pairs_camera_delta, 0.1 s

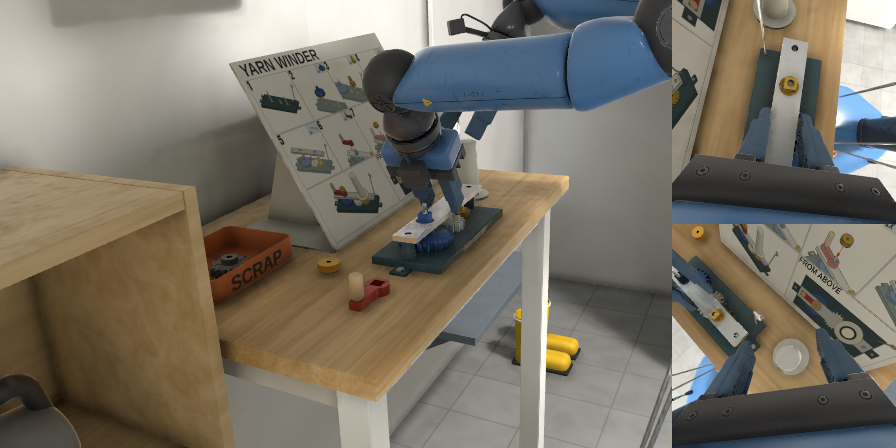R 205 -162 1108, -45 89 10, -38 -29 88, 74. L 150 -35 957, 36 60 72, 85 11 -52, 33. Base. Camera 357, -8 -94 -33

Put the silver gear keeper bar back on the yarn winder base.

R: position x=+0 y=+0 z=+0 | L: position x=+0 y=+3 z=+1 rotation rx=+0.0 ry=+0.0 rz=+0.0 grip=-33 | base forward=+0 left=+0 turn_left=+0.0
